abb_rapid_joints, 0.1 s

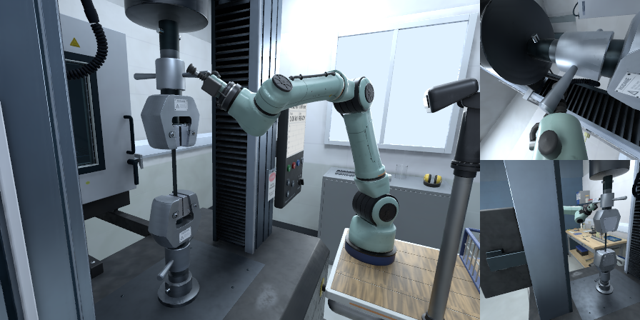R joints -42 17 29 84 34 -59 27, 682 456 640, 74 39 55, 57 8 -82, 40. Camera 276 915 541, 49 -85 -20, -86 -50 2
MoveAbsJ [-41.8,16.7,28.6,84.3,33.6,-58.6,26.8], vmax, fine, tool0;
g_MoveTo 40.0;

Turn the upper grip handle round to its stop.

MoveAbsJ [-41.5,16.5,28.5,84.7,32.8,-58.1,27.3], vmax, fine, tool0;
